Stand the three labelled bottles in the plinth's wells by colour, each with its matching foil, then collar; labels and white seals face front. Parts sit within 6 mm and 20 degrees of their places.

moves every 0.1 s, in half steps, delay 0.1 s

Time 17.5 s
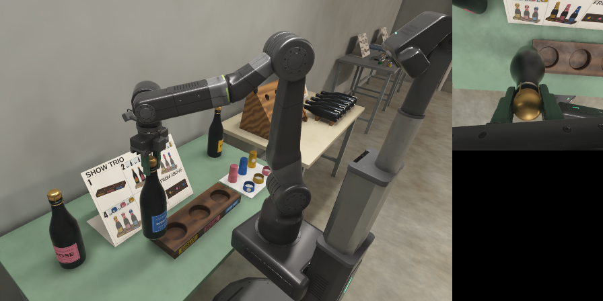C531 R455626427500600500548500588034e542533427

R568496582501506498500
R568498582501506498500
R568500582500506500500
R568500582500506500500
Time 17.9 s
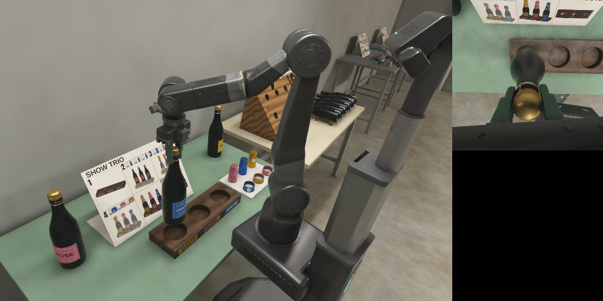C531 R471628448500600500552500585034e553531431

R568498582500506500500
R568500582501506498500
R568502582500506500500
R568502582500506500500
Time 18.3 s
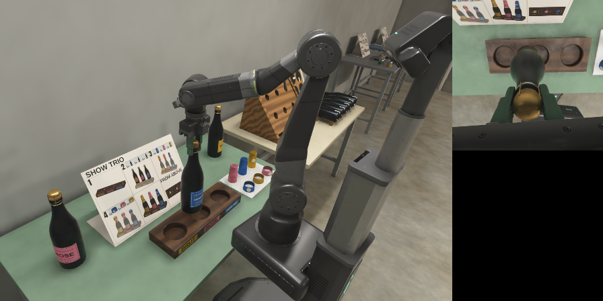C531 R485630466500600500556500583034e561531431

R568502582501506498500
R568504582501506498500
R567506579498506499500
R560506571498504499500
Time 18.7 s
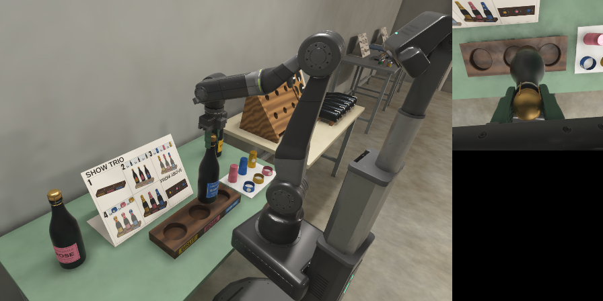C531 R500633484500600500560500580034e562531431

R551508563501504498500
R537508545501504498500
R522506528
R510500511
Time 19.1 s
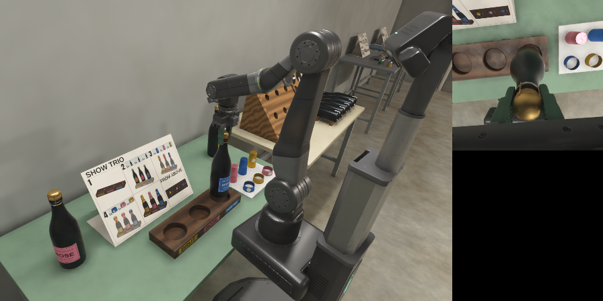C531 R511637498500600500562500578034e559531435

R503494503
hold
hold
hold
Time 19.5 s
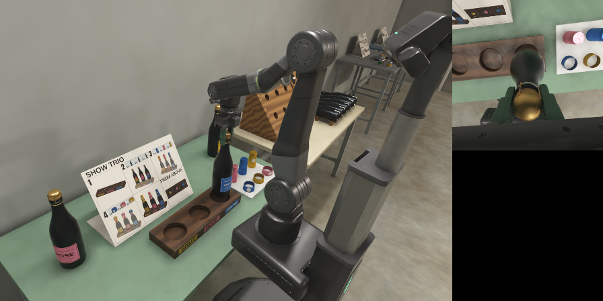C531 R512639500501600499563500578034e557531436

hold
hold
R500490496
hold
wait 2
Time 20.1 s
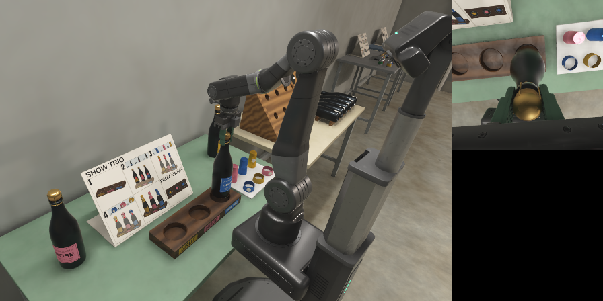C531 R512639499501600499563500578034e558531436

R503500499
R504512495501502503500
R502520495
R502520496498500499500
R501518498
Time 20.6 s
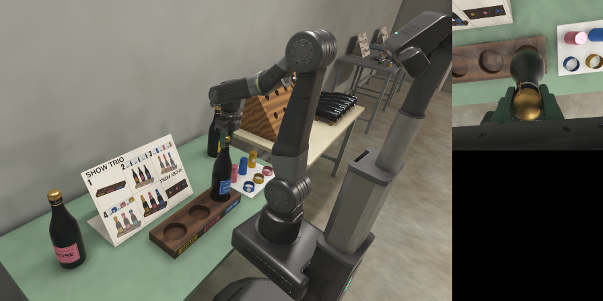C531 R512643499499600500563500577034e556531437

R501516498
R501512498
R501506498
R503498499
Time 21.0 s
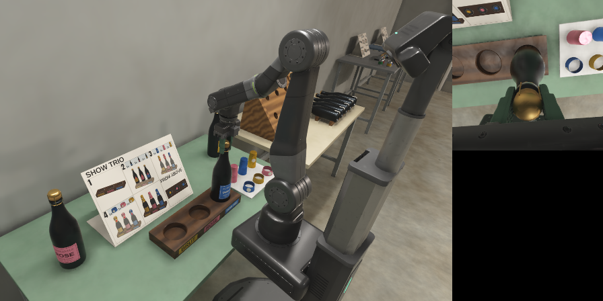C531 R512649499500600500563500578034e553531440

hold
hold
hold
R501502498503500499540
R501500498503500499540
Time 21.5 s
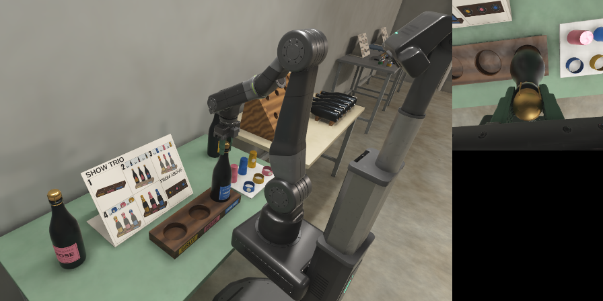C531 R512649499500600499563501578034e552531441

R503500499500500500540
R503500499500500500532
hold
hold
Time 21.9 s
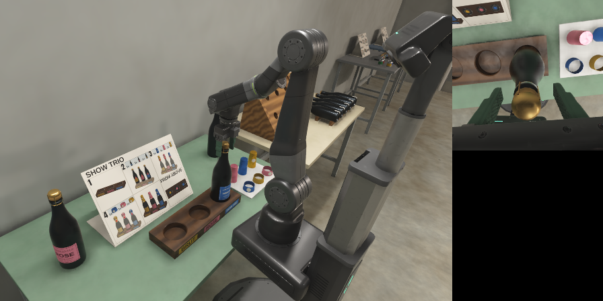C531 R512649499500600500563500578074e552531441

hold
hold
hold
R500478500
R501452503500498500500
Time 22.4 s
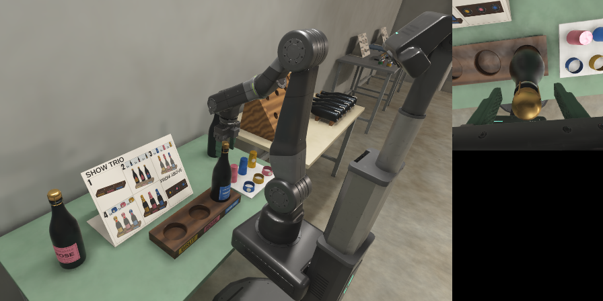C531 R512649499500600500563500578076e553531440

R500424509500494500500
R497406521500490500500
R494404537500488500500
R490412555498488499500
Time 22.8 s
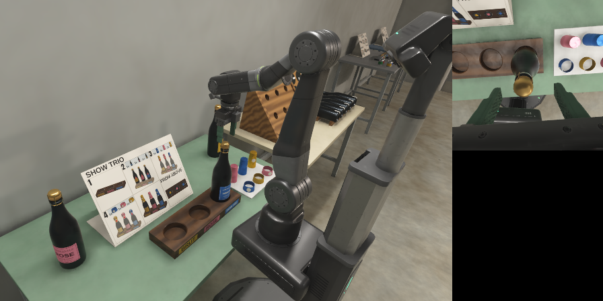C531 R512632502500600501558500581076e559531435

R487432576498486499500
R485454594500482500500
R483478604500482500500
R482496608500484500500
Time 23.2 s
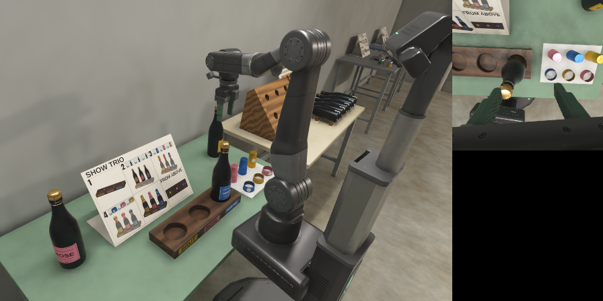C531 R509618520500600500548500588076e554531441

R483508609501484498500
R484510607503484499500
R487506606502482501500
R490500608502482501500
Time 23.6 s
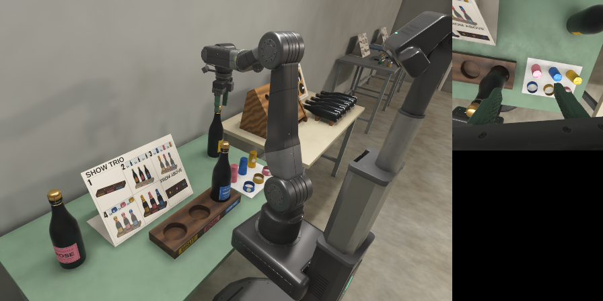C531 R505619544500600500537500593076e542537460

R494498609500484500500
R498500607500484500500
R502506606502484501500
R504512607502484501500
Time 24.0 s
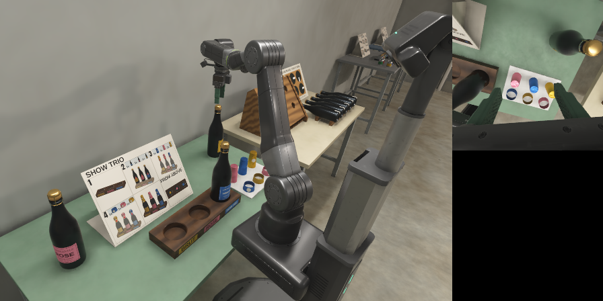C531 R503620568500600499524501597076e534547480

R502518606502484501500
R502526602502484501500
R502536593502486501500
R501546580502486501500
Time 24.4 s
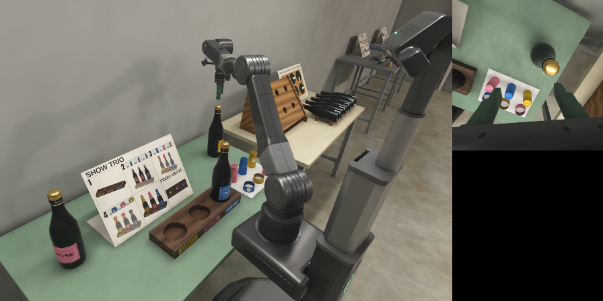C531 R503625592500600499512501599076e529563500

R501548551503490499500
R501540522503494499500
R500520504
hold
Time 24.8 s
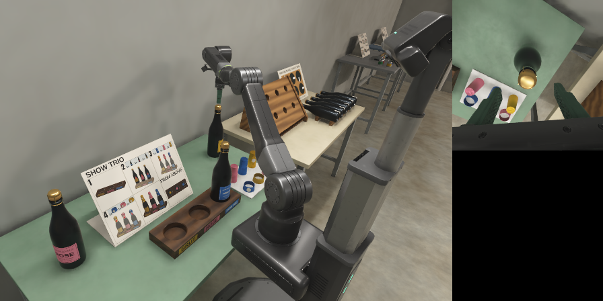C531 R503634602500600500506500600076e526577512

hold
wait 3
R498496495
hold
hold
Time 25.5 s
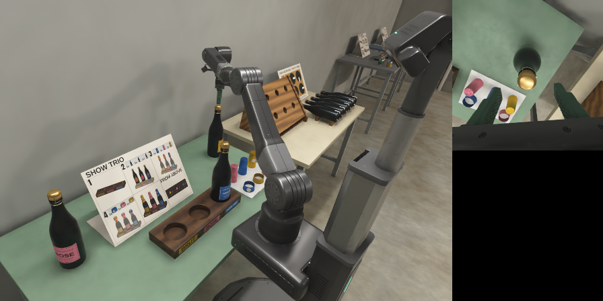C531 R503634602500600500506500600076e526577512

hold
R499512497
R497530497497500501478
R497548497
R499560497500500500500
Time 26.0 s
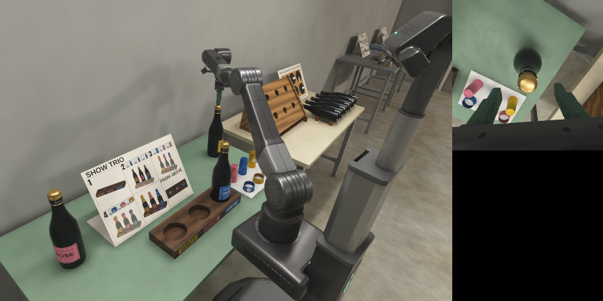C531 R503638602500600499506501600076e526578512

R500556496
R500544496
R499530497
R501518498502500501460
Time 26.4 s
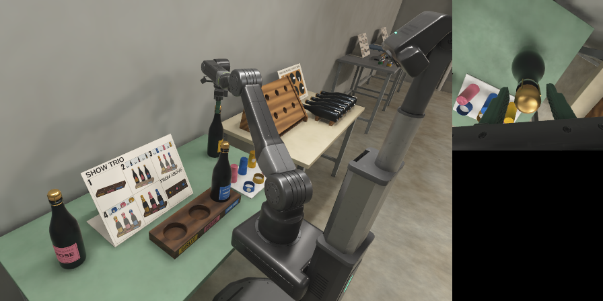C531 R503650602500600499506501600054e525579513

R502508496502500501460
R502502496500500500466
hold
hold
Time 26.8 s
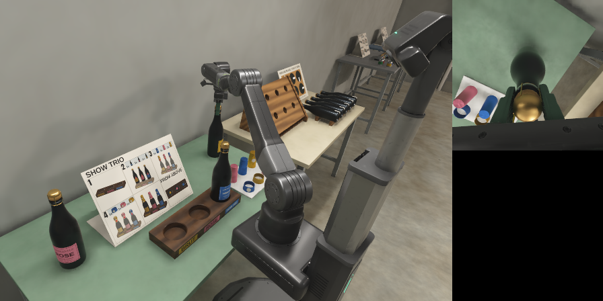C531 R503653602500600500506500600034e525579513

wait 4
R502488496
R502470496
R502442496
R499420497
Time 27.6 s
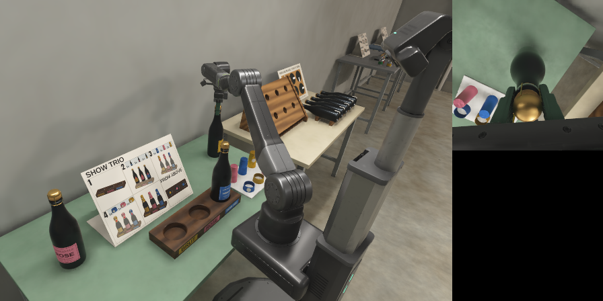C531 R503652602500600499506501600034e526579513

R499420497
R499440497
R501464498
hold
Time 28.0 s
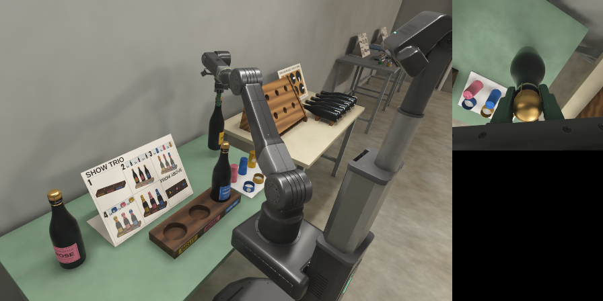C531 R503639602500600499506501600034e526578512

hold
hold
hold
hold
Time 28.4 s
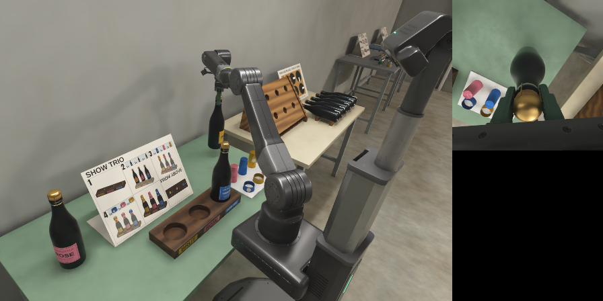C531 R503638602500600499506501600034e526577512

R496482480503502499500
R491474461503504499500
R483464435500506500500
R480462418497508501500
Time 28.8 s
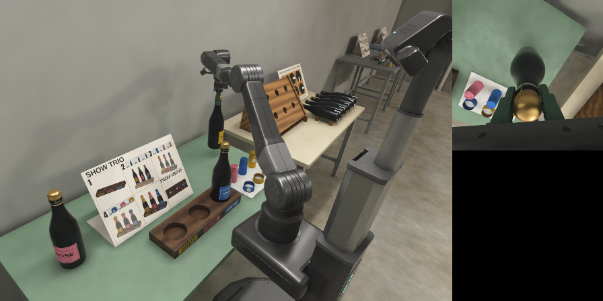C531 R502637599500600501507499600034e526572508

R477462406499508502500
R476460399500510500500
R476458394498510499500
R474460394498510499500
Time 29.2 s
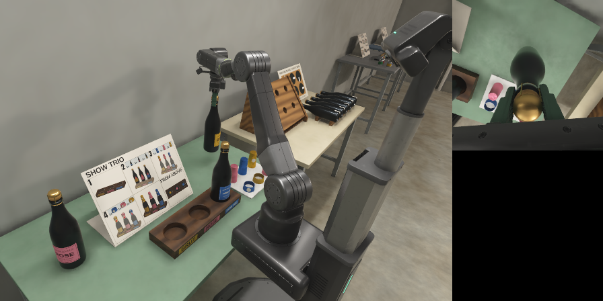C531 R497631579500600501514499599034e528557492

R475462396499510502500
R475460396500510500500
R476460394500510500500
R475464396500510500500
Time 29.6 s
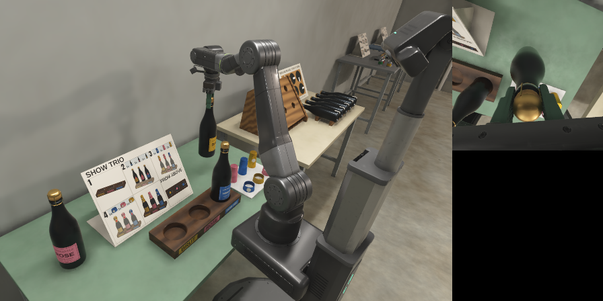C531 R492626559500600501521499598034e531545475

R477464395499510502500
R477466395500510500500
R477468395500510500500
R480470394500510500500
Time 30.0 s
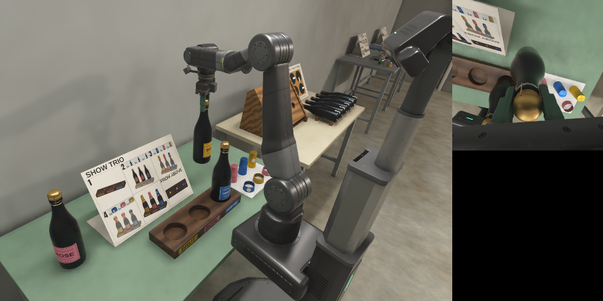C531 R487620534500600501529499596034e536538458

R483474393499510502500
R485482392500510500500
R485492392500510500500
R487500393500510500500
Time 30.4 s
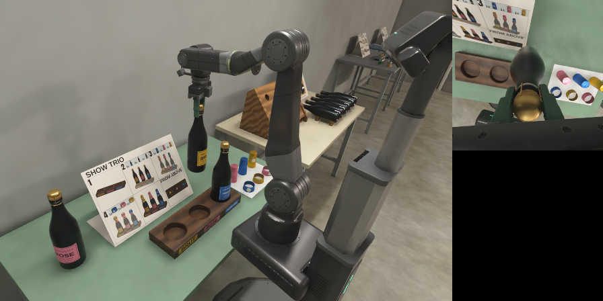C531 R483617510500600501537499593034e544533445

R485506394497510501500
R482510395498510499500
R479512396498510499500
R479512396500510500500
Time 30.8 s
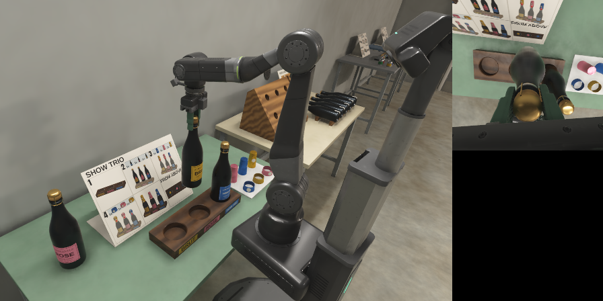C531 R479620487500600501544499590034e551531436

R479514396500510500500
R477516397498510499500
R476520399498510499500
R476526403500510500500
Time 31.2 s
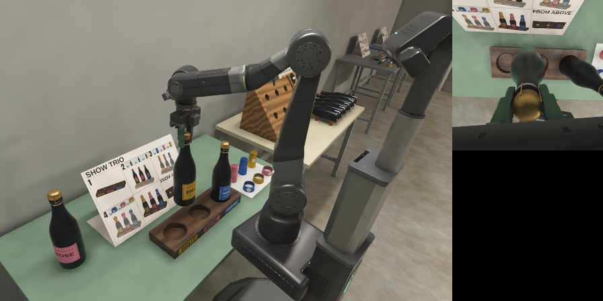C531 R475625467500600501550499586034e554531433

R479532416500510500500
R485536432498508499500
R490532458498506499500
R496524480
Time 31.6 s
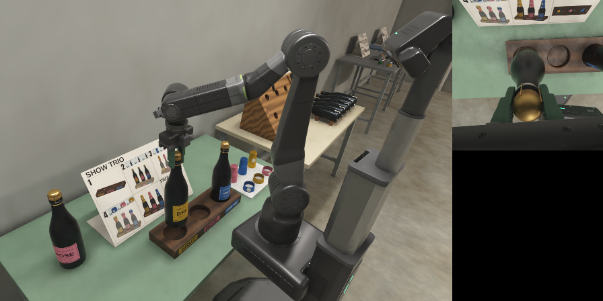C531 R470634445499600500557500582034e550531431

R498508495
R503496499
hold
hold
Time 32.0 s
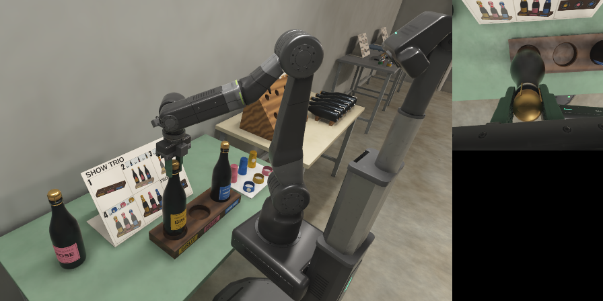C531 R469639443500600500558500581034e547532430

hold
hold
R504490502
R505490504
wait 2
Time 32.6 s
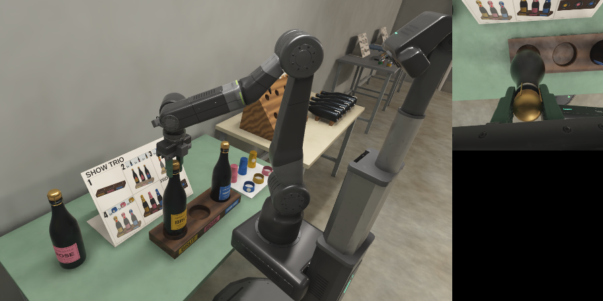C531 R469639443500600500558500581034e547532430

hold
R504502502
R504512502
R504518500
